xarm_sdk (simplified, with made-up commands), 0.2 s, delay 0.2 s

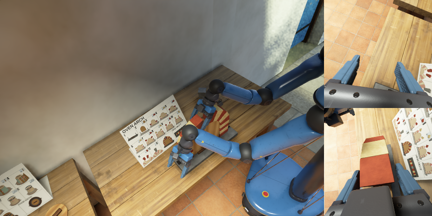R 568 278 303, 23 53 -81, 92 -40 0, 78. L 562 547 237, 12 55 -83, 98 -21 0, 78. Base. Camera 265 864 1194, 45 -50 -74, -84 -52 -16
right.set_servo_cartesian([567.7, 278.1, 303.0, -179.7, -35.6, 66.2])
right.set_gripper_position(708)
left.set_servo_cartesian([562.1, 546.6, 236.7, -179.8, -34.3, 77.7])
left.set_gripper_position(708)
base.move(0.0, 0.0, 0.0)

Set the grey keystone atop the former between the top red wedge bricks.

right.set_servo_cartesian([559.7, 260.4, 329.9, -179.7, -35.6, 66.2])
base.move(0.2, 0.0, 0.0)
